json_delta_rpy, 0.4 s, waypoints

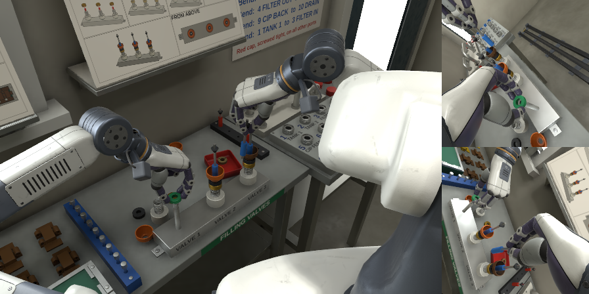R 534 48 1053, 24 6 -97, 20 97 11, 0, tips 15 41 124, 24 51 125, 6 53 125, -10 42 60, -21 40 54. L 456 210 943, 0 0 -100, -48 88 0, 20, tips 15 -28 124, 23 -63 125, 6 -63 126, -10 -42 56, -22 -41 51. Base. Camera -88 152 1484, 79 -6 -61, -8 -100 0

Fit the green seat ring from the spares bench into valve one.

{"right": {"position": {"x": -0.2, "y": -0.1, "z": 0.3}, "thumb": {"thumb_x": 0.7, "thumb_y": 4.1, "thumb_z": -1.4}, "index": {"index_x": -0.8, "index_y": -2.3, "index_z": -0.8}, "middle": {"middle_x": 0.0, "middle_y": -2.3, "middle_z": -1.1}, "ring": {"ring_x": -0.2, "ring_y": 0.2, "ring_z": -0.7}, "little": {"little_x": 0.4, "little_y": 0.0, "little_z": 0.0}}, "left": {"position": {"x": 0.5, "y": -0.8, "z": -30.3}, "rotation": {"roll": -0.1, "pitch": 0.0, "yaw": 0.0}, "grip": 0.05, "thumb": {"thumb_x": 1.1, "thumb_y": -11.1, "thumb_z": -2.5}, "index": {"index_x": -0.9, "index_y": 5.1, "index_z": -1.6}, "middle": {"middle_x": -0.2, "middle_y": 6.6, "middle_z": -2.4}, "ring": {"ring_x": -0.2, "ring_y": -0.2, "ring_z": -0.2}, "little": {"little_x": 0.4, "little_y": 0.0, "little_z": -0.1}}, "base": {"forward": -0.1, "left": 0.1, "turn_left": 0.0}}
